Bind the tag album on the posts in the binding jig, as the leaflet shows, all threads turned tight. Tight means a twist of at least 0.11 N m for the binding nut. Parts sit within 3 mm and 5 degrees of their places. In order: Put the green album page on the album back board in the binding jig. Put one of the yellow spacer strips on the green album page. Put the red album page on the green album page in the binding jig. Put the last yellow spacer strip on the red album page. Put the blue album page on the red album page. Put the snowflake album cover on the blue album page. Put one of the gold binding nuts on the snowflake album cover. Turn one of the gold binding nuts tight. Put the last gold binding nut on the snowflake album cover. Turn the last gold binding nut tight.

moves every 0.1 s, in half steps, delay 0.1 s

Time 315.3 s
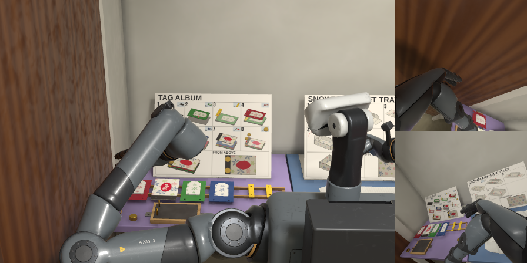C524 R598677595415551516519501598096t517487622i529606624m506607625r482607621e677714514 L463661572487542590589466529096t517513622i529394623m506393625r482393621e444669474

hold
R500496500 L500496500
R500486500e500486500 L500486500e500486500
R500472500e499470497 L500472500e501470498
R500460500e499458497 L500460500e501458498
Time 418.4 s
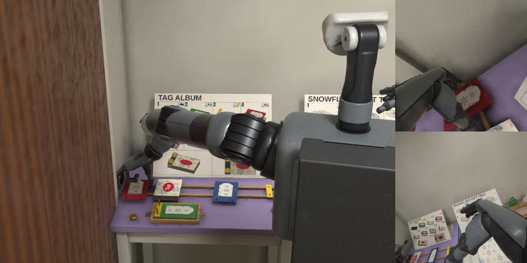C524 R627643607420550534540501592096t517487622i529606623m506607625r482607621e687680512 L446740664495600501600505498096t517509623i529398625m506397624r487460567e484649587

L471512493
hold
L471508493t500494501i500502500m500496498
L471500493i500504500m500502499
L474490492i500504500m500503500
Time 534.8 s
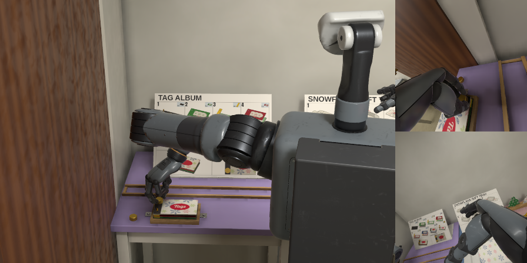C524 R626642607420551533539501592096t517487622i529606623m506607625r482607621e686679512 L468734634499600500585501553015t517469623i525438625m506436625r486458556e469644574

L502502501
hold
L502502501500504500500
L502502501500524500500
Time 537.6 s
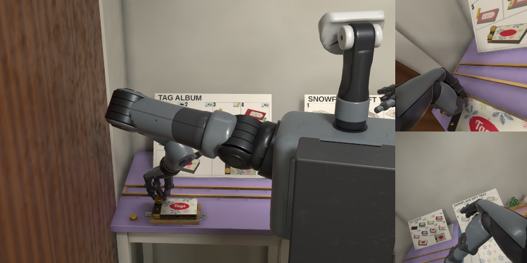C524 R626643608420551533539501592096t517487622i529606623m506607625r482607621e687679512 L470733634501600499576499435007t522463622i524446623m506432625r486457556e458626558

L495502497t499503500i500498500m500499500
Lt498507500i501492500m500495499r500501502
L493502495500500500500t496514501i502484501m500491499r500501505
Lt496514501i502480501m500491499r500503506
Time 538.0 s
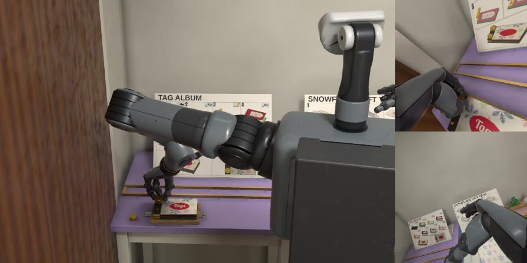C524 R626642608420551533539501592096t517487622i529606623m506607625r482607621e687679512 L469734633501600499576499435020t520470622i525438623m506428625r487458558e458626558

Lt497509501i502482501m500497500r500502506
Li501494501m500503500r500501505
R503500499 L503498502i500502501r500500504
hold
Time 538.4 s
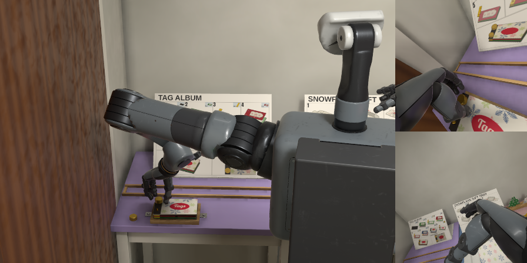C524 R626642608420551533539501592096t517487622i529606623m506607625r482607621e687679512 L469734633501600499576499436037t517479623i526424624m506426624r487460565e458626558

Lr500500502
hold
L497500501500494500500
L497498501499482502500t500495499i500503499m500503499r500499499
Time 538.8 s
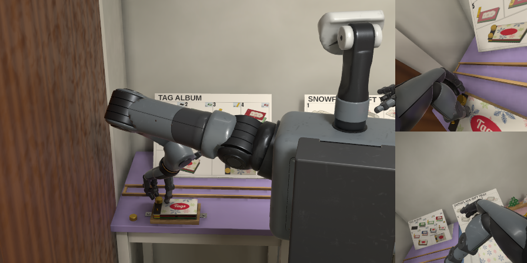C524 R626642607421551533539501592096t517487622i529606623m506607625r482607621e687679511 L469734633501600499577499437035t517479623i526428625m506427624r487460567e458626558

L499498502499464502500t500499500i500502500m500501500r500499500
L501498503500442500500t500497500i500502500m500502500
R499500502 L499498502500424500500t501490498i500505499m500504499r500500498e519534540
L499498502499410502500t500501500i500501500m500500501r500501500
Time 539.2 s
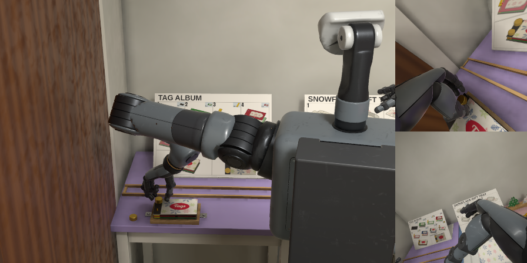C524 R626642607421551533539501592096t517487622i529606623m506607625r482607621e687679512 L469733634500600499596499472028t517475623i526430624m506430624r487459566e461631563

L498498503501404503500t500494499i500504499m500503499r500500499
L499500502501402503500t499505502i500498501m500499501r500500502
L498500499500402500500t500503501r500500501
L498502499500404500500i500497501
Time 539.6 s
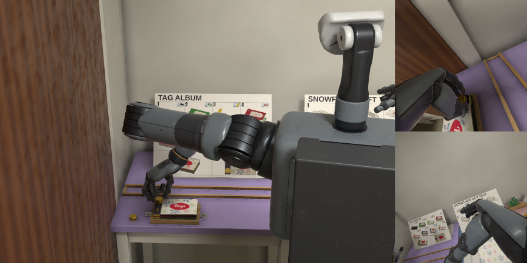C524 R626642608421551533539501592096t517487622i529606623m506607625r482607621e687679512 L468733634499600499590501543027t517474623i525431625m506430625r487460567e467641573

L498504499502412501500t500502500
L498504499502432501500
L498502499500456500500
hold
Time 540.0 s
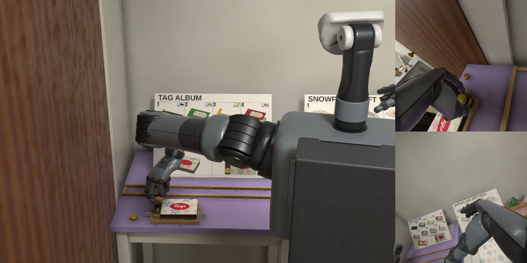C524 R626642608421551533539501592096t517487622i529606623m506607625r482607621e687679512 L468733634499600500556501583030t517476623i526430625m506430625r487460567e473648578

L500500500500496500500
hold
hold
Lt500495500i499506500m500505500
hold
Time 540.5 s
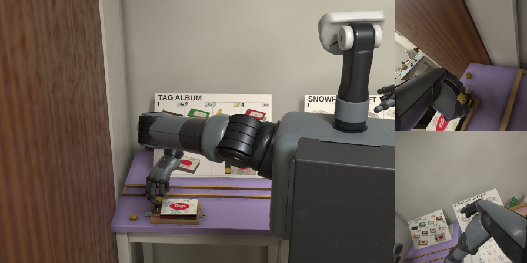C524 R626642608421551533539501592096t517487622i529606623m506607625r482607621e687679512 L468733634499600499555501584030t517476623i526430625m506430625r487460567e473648578

Li499506500m500501500
Lt500496500i499506499
Lt500497500i500501499
Lt500496500
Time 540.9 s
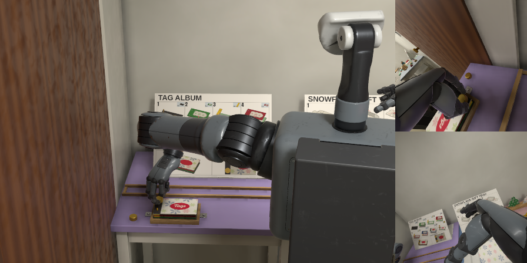C524 R626642608421551533539501592096t517487622i529606623m506607625r482607621e687679512 L468733634499600499555501584021t517471624i525436625m506431625r487460567e473648578

Lt501494498i500505498m500505498r500500499
Lt501485495i499511498m500509497r500500497
Lt501487495
Lt501486496r500500497
Lt502485496i499510497m500507498r500500497
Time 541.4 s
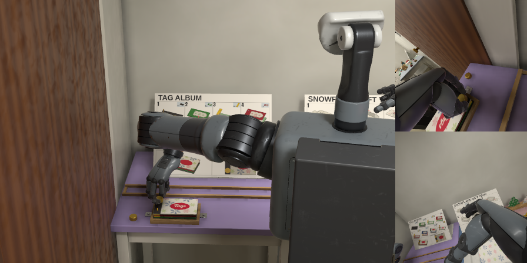C524 R626642608421551533539501592096t517487622i529606623m506607625r482607621e687679512 L468733634499600499555501584016t517469623i525438625m506434624r487460564e473648578

Lr500500497
Lt502485495r500500497
R501500498 Lr500500497
hold
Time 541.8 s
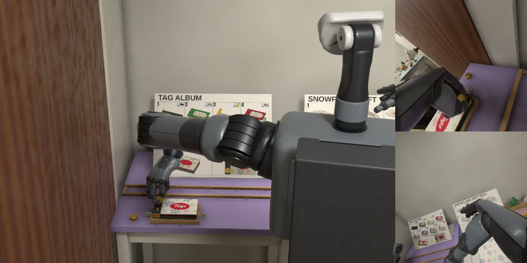C524 R626642608421551533539501592096t517487622i529606623m506607625r482607621e687679512 L468733634499600499555501584016t517468623i525438625m506434624r487460560e473648578

L500500500500510500500r500499497
L500502500500532500500
L500502500499550502500
L503500499499556502500
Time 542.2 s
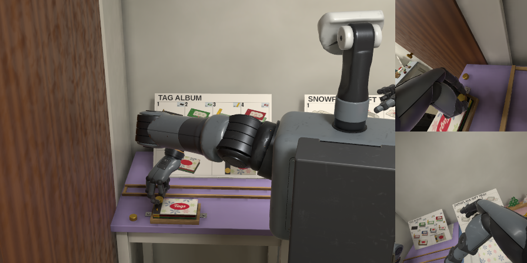C524 R626642607421551533539501592096t517487622i529606623m506607625r482607621e687679512 L468734634498600499571502570016t518468623i525438625m506434624r487459557e471646576

L503500499500556500500t500485495i499510496m500508497r500498499
L503500499498556499500t500483494i499511496m500510496
L503500499498544499500t499481493i499511496m500512495
L504500498500524500500t499481493m500513495
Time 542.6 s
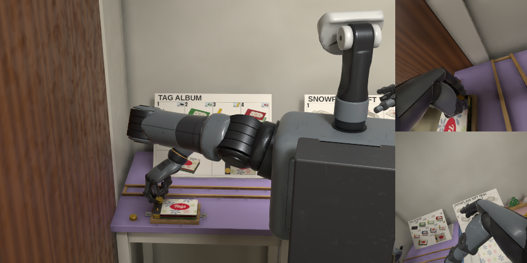C524 R626642607421551533539501592096t517487622i529606623m506607625r482607621e687679512 L468734634499600499592501538011t520465622i525442623m506434624r486457556e467641573

hold
Lt498483493m500513494
hold
Lt498490496i500504498m500508497
L501496498t500499500i500501500m500501500
Lt500501500i500499500m500499500
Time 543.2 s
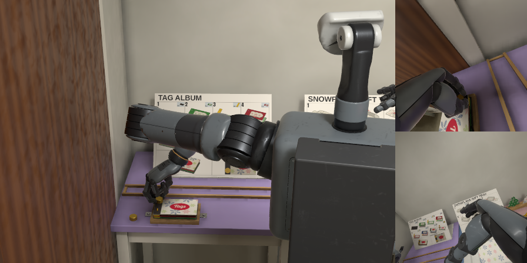C524 R626642608421551533539501592096t517487622i529606623m506607625r482607621e687679512 L468734634499600499594501535012t520465622i525441624m506433624r486457556e467641572

Lt500502500i500499500m500499500
Lt500502500i500498500m500498500
Lt499502500i500498500m500498500
Lt498509501i501490500m500493500r500501503
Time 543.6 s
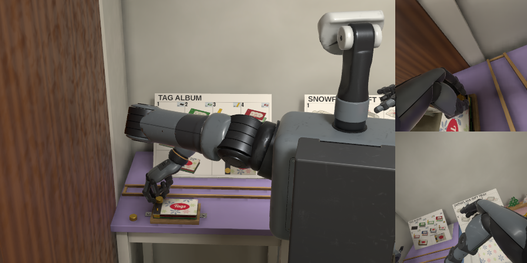C524 R626642607421551533539501592096t517487622i529606623m506607625r482607621e687679512 L468734634499600499594501535017t520468622i525438624m506430625r486457556e467641572

Lt497510501i501488500r500501505
L501494498t497510501i501489500m500497500r500501505
L500486500t498505501i500496501m500502500r500501505
L500480500r500501505
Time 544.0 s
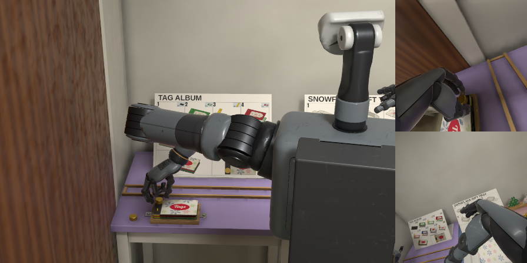C524 R626642607421551533539501592096t517487622i529606623m506607625r482607621e687679512 L468732634499600500594501535036t517478623i526426624m506426625r487458562e466640572

L500480500i500502500r500501504
L500482500r500501503
L500486500i500501500
L500490500
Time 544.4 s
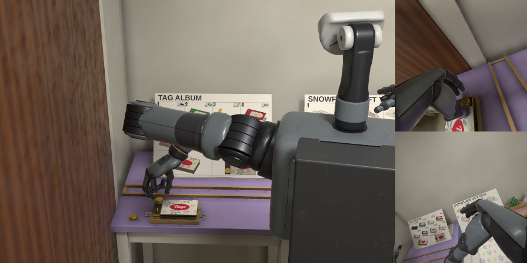C524 R626642607421551533539501592096t517487622i529606623m506607625r482607621e687679512 L468728634499600499594501535034t517479624i526428624m506428625r487460566e466638571

Lr500500501
hold
hold
L501506498t500498500i500501500m500501500
L501512498t500493499i500503499m500503499r500500499
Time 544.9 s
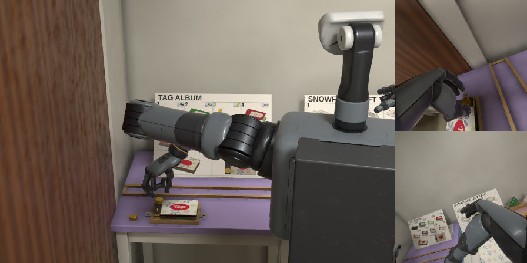C524 R626642607421551533539501592096t517487622i529606623m506607625r482607621e687679512 L468728634499600499594501535034t517478624i526428625m506428625r487460567e466638571

L500516500t500497500i500501500m500501500r500500499
L500516500t500499500i500501500m500501500r500501500
L498516499t500502500r500500501
L498514499
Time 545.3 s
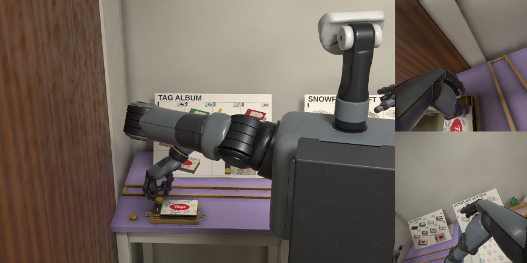C524 R626642607421551533539501592096t517487622i529606623m506607625r482607621e687679512 L468732634499600499594501535029t517475624i526430625m506430625r487460567e466640572

L501510498
L501508498
L500504500
hold
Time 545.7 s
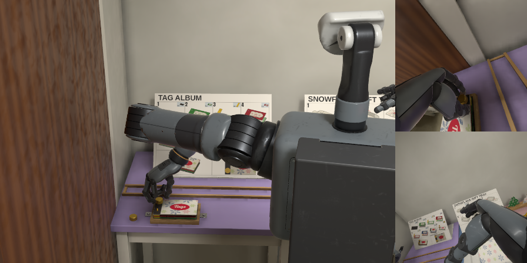C524 R626642607421551533539501592096t517487622i529606623m506607625r482607621e687679512 L468734634499600499594501535030t517476623i526430625m506430625r487460567e467641572

hold
L500496500498506499500
L500496500498514499500
L500496500500524500500
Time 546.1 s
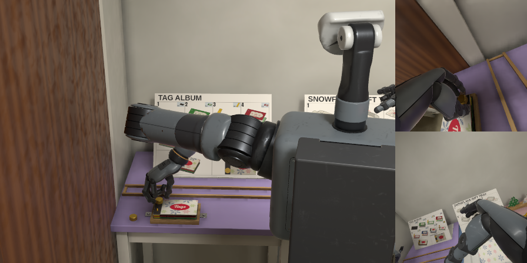C524 R626642607421551533539501592096t517487622i529606623m506607625r482607621e687679512 L468733634499600499595501530030t517476623i526430625m506430625r487460567e466640572

L501498498500532500500
L503500499500530500500
L503504499500524500500
hold
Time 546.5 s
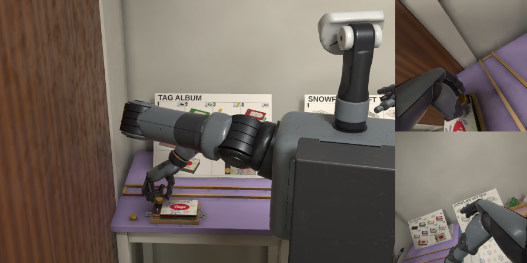C524 R626642607420551533539501592096t517487622i529606623m506607625r482607621e687679512 L469733634499600499600501510030t517476623i526430625m506430625r487460567e464637569

L498502499500504500500
L500500500
L500500500
Lt500497500i500503500m500503500
Lt500495500i500505500m500505500
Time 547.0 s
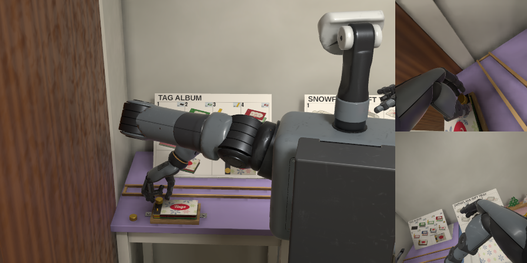C524 R626642607421551533539501592096t517487622i529606623m506607625r482607621e687679512 L469733634499600499600501508029t517476623i526430625m506430625r487460567e464637569

Lm500505500
Lt500496500i500505500m500501500
Lt500497500i500505500
Lt500496500i500505500
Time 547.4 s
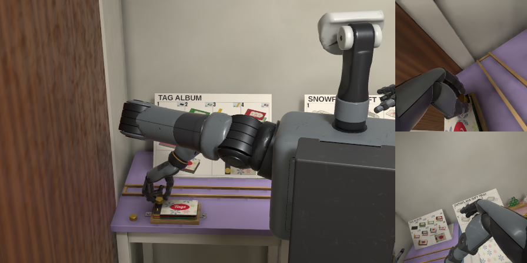C524 R626642607421551533539501592096t517487622i529606623m506607625r482607621e687679512 L468733634499600499600501508020t517471623i525436625m506432625r487460567e464637569

Lt500496500i500505500
Lt500496499i500503499m500504499r500500499
Lt501487496i499507497m500509497r500500497
Lt502478491i499511495m500513495
Lt503476491i499512496m500513495r500500497
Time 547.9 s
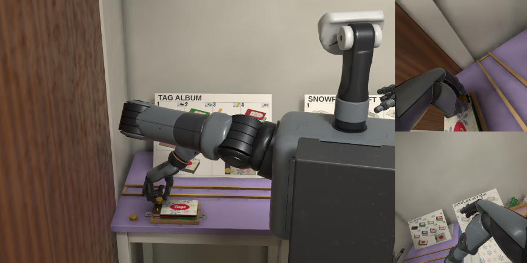C524 R626642607421551533539501592096t517487622i529606623m506607625r482607621e687679512 L468734634499600499600501508015t517468623i525439624m506433625r487460565e464637569

Li499512496m500514494r500500497
Lt501480492i499509497m500515494r500500497
Li500506498m500513495r500500497
Lr500500497
